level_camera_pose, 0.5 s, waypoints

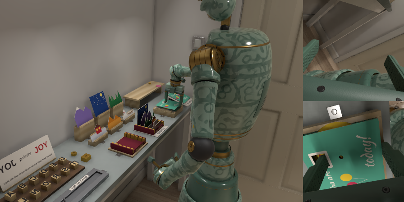R 164 648 1611, -4 100 2, 89 4 -45, 89. L 109 788 1161, 13 25 96, 76 -64 7, 110. Base. Camera 1508, 1 37 93, 100 -4 0
R541662653496600502589504455089 L527697540513525596576436507110 B500500500

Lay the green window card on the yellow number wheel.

R540663653496600502589504455086 L527697540513525596576436506110
